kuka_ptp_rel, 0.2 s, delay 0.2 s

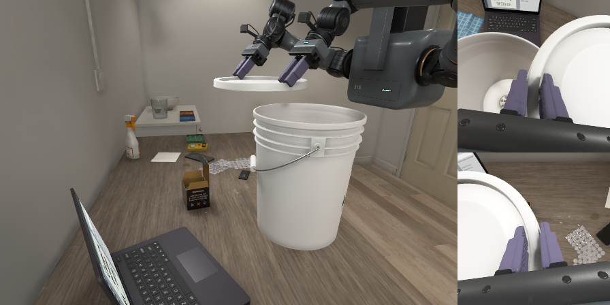R joints 115 33 -88 102 -83 -15 -25, 608 -135 435, 68 4 -74, 5 -100 -1, 21. L joints 123 32 -98 106 -81 -12 -13, 587 142 433, 68 3 -73, 6 -100 0, 21. Torso joints 454. Base. Camera 1017 778 489, -35 -87 -33, -93 37 0

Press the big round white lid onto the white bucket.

R: PTP_REL {A1 0.02, A2 -0.05, A3 -0.01, A4 -0.21, A5 0.07, A6 -0.02, A7 -0.17}
R: GRIP(0.0)
L: PTP_REL {A1 0.00, A2 -0.05, A3 -0.01, A4 -0.21, A5 0.06, A6 -0.02, A7 -0.15}
L: GRIP(0.0)
SET_base({forward -12.8, left 29.7, turn_left 0.69})
